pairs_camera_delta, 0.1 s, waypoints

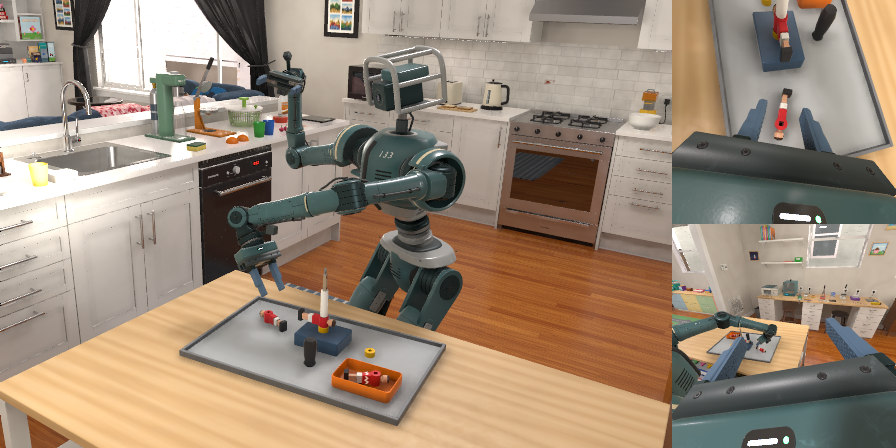R -201 -459 2044, -24 37 -90, -94 -30 12, 110. L -169 170 1611, 41 89 -19, -74 20 -64, 46. Base. Camera 792, 4 -95 -32

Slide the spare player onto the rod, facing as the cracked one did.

R: position x=+0 y=+1 z=+0 | L: position x=-12 y=+45 z=+18 rotation rx=-0.3 ry=-2.8 rz=-0.8 | base forward=+0 left=+0 turn_left=+0.0
